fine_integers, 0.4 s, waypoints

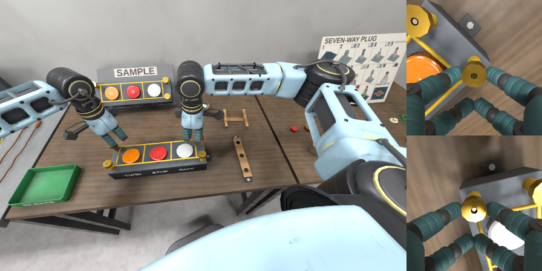R 425 -133 96, 0 0 -100, -86 51 0, 22, tips 19 -19 131, 19 19 131, -19 6 127, -19 -8 127. L 514 120 96, 0 -1 -100, 89 45 0, 21, tips 18 18 131, 19 -19 131, -19 -7 127, -19 7 127. Base. Camera 123 -30 527, 54 -24 -80, -41 -91 0
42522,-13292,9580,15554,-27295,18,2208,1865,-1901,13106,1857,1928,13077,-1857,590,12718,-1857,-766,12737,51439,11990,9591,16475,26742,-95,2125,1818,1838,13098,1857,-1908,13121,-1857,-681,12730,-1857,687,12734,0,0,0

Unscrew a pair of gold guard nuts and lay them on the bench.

43333,-15035,9582,-568,-31392,-21,3503,1866,-2574,13108,1857,2501,13087,-1857,2198,13017,-1857,-2167,13035,49514,12051,9611,27819,14525,-115,3637,1823,2629,13104,1857,-2537,13129,-1857,-2184,13027,-1857,2188,13030,-12,-11,-2
